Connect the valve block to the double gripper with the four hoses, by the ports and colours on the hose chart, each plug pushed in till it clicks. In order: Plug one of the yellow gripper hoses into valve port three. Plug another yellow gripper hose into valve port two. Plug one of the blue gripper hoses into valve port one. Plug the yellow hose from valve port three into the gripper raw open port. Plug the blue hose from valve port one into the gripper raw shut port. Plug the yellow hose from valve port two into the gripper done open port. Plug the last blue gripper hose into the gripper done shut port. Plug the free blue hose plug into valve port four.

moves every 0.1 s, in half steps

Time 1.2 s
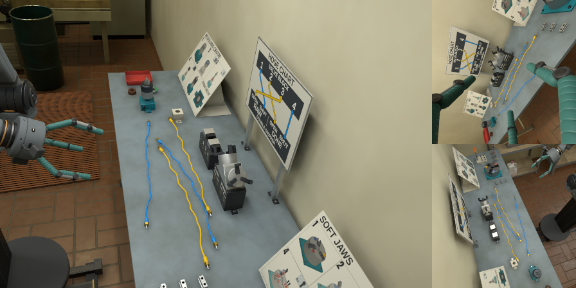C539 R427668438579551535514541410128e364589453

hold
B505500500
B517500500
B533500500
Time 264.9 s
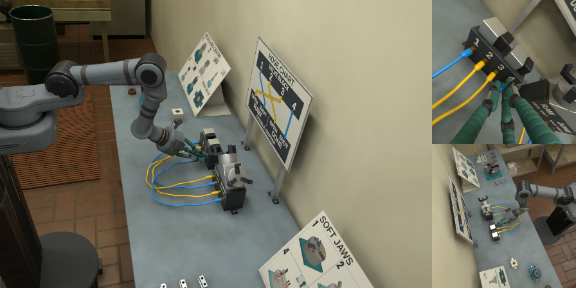C539 R507741523576561523558420517016e459638506

hold
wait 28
R492498499500500502510
R494498499500500502508
hold
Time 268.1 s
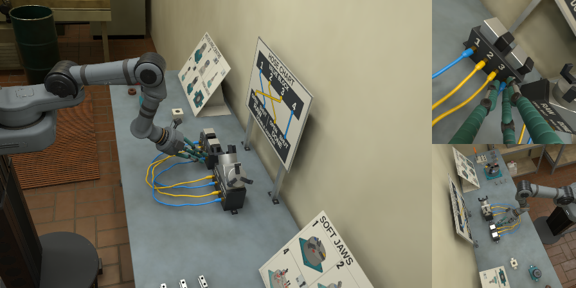C539 R507740523576561523559421517024e459637506

R496496499
R492490497
R486478496
R473462492500500502500
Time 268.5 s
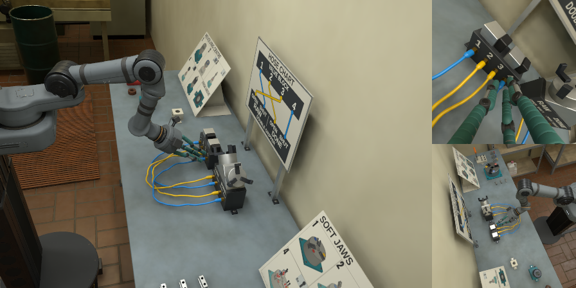C539 R504737523576561523559421517024e458634505

R463450490497500506540
R457450487493500521540
R454456487490500535540
R448460486490500539540
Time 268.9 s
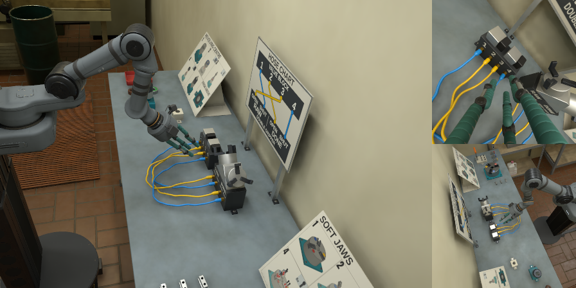C539 R494726520564575519572434521039e450615505

R444462485490500537540
R450468486492500523533
R459476488e454466499
R465480490500498500500e449482500
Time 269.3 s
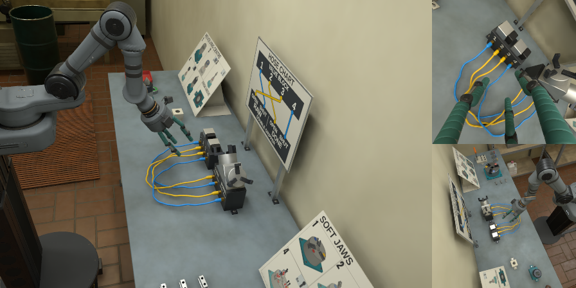C539 R484720517553583515580445523075e436600506

R465478492e443484503
R469468491500500498500e441480505
R475462490501502496500e436476510
R485470492e450480510
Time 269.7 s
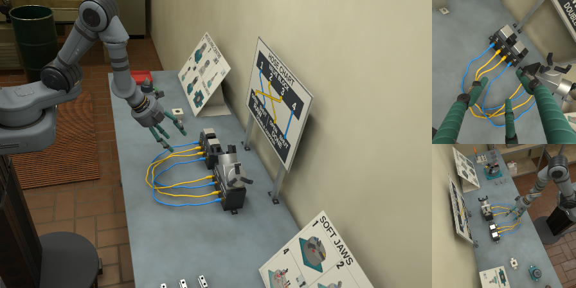C539 R478713515555582516578442523077e423596507

R490482496e473488506
Re489494502
R500500498
hold
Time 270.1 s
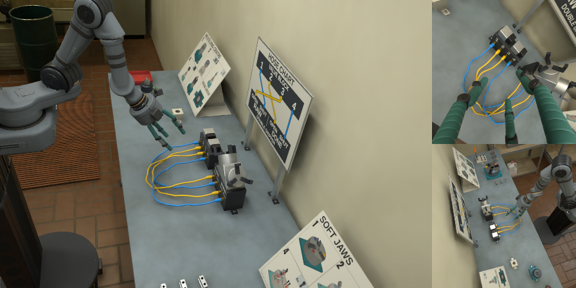C539 R477711515555582516579443523077e419594507

hold
hold
hold
hold
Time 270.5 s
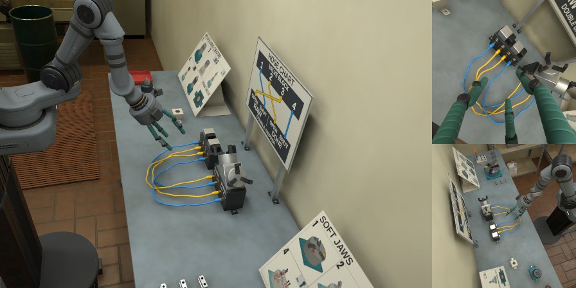C539 R477711515555582516579443523077e419594507

hold
hold
hold
hold
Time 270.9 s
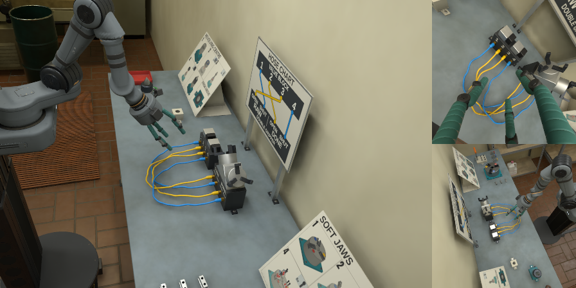C539 R477711515555582516579443523077e419594507

done
